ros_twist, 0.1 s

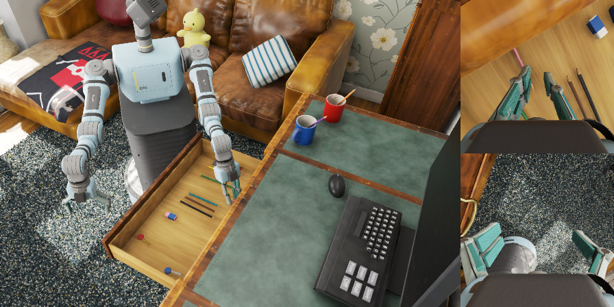R 552 -319 67, 3 -7 -100, -17 -98 7, 120. L 630 195 45, 33 8 -94, 29 -96 2, 25. Camera 1423 -44 1139, -67 19 -72, 28 96 0

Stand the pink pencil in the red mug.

right_twist: {linear: {x: 0.000, y: 0.000, z: 0.000}, angular: {x: 0.00, y: 0.00, z: 0.00}}
right_gripper: {position: 0.120}
left_twist: {linear: {x: -0.051, y: 0.011, z: 0.006}, angular: {x: 0.01, y: 0.22, z: 0.50}}
left_gripper: {position: 0.025}
